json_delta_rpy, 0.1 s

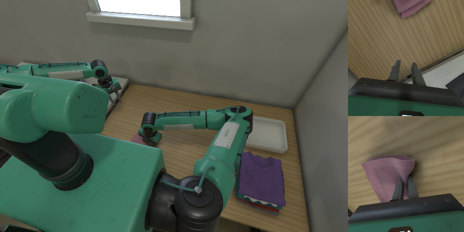R 415 54 30, 3 17 -98, -21 -96 -17, 11. L 552 285 162, -1 -12 -99, -72 69 -8, 28. Base. Camera -28 -255 871, 60 22 -77, 28 -96 -5

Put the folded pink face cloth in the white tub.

{"right": {"position": {"x": 0.6, "y": 1.0, "z": 6.6}, "grip": 0.05}}
